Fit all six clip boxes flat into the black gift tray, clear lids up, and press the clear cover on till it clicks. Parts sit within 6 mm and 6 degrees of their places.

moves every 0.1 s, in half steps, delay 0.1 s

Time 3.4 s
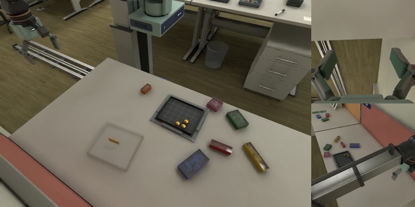C551 R394592385500600500449500414096e408542404

hold
R516508502
R541520509500502500495
R578538516500504500500
R611556522500506500492
R633568526500508500500
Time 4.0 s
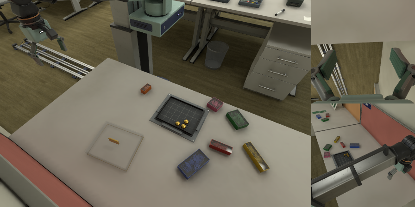C551 R401596386500600500447500415092e413544406

R647574528500508500497
R650576531500508500500
R651576532500508500497
R654576532500508500500
R653576530498508499497
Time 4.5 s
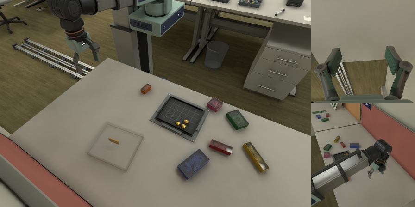C551 R431611392499600500443500418081e439558413

R653578530500508497500
R651578532500508497497
R647580531501508498500
R639582528500508500500
R625584524
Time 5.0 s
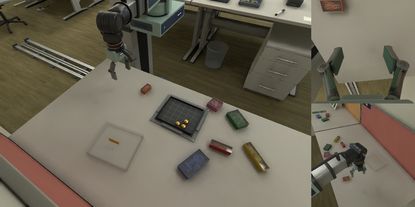C551 R461627398500600500438500421075e466571421

R609584522
R590578518
R571570516
R549550512
R528530506
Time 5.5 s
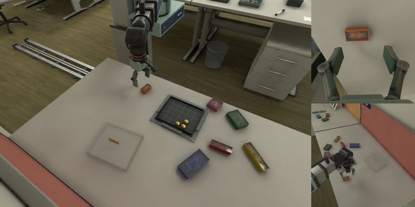C551 R481643402499600500437500423075e484585426

hold
R503504500
hold
hold
R503518500
R506534499
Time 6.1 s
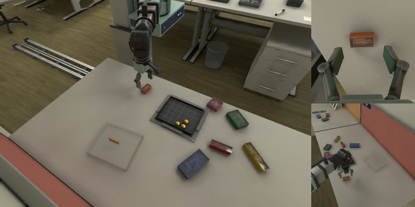C551 R483645402500600500437500423075e486588427

R506544499
R504542501501502498500
R503538500
R502534501500500500473
R500522500
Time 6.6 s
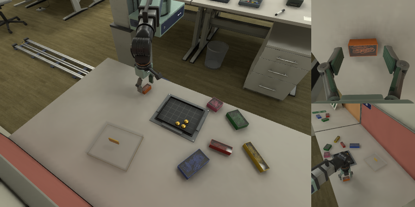C551 R484653402500600500436501423075e487594427

R500512500
hold
R500500500
R500478500
R504454495500500500494
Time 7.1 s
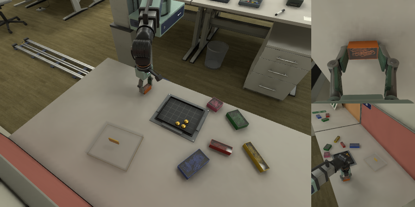C551 R484655402500600500437500423054e487596427

R525434471
R549432442500496500500
R576450412500494500500
R592470392500490500500
R603486380500490500500
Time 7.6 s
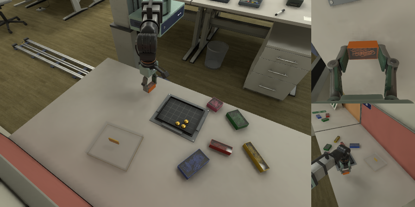C551 R492644393500600500438500421054e492587420

R607494375498490499500
R610498375498490499500
R610500375498490499500
R610502375501488498500
R606506377501488498500
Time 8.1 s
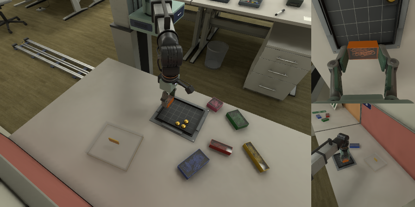C551 R513643368499600500444500417054e510586395

R600514385
R590520398498494499500
R573524417
R556524437
R533518460
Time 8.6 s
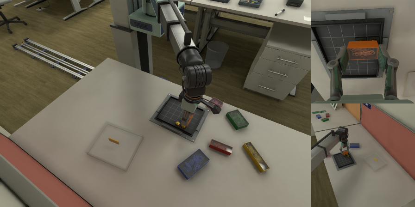C551 R532646347500600500448500414054e527588373

hold
hold
hold
hold
R500504500
R500508500
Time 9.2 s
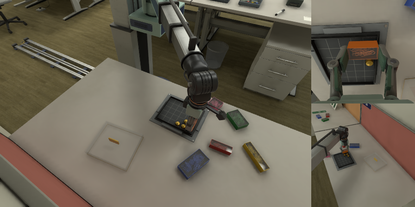C551 R535648343500600500448500414054e530590368

R500516500
R500524500
R500526500
R500524500
hold
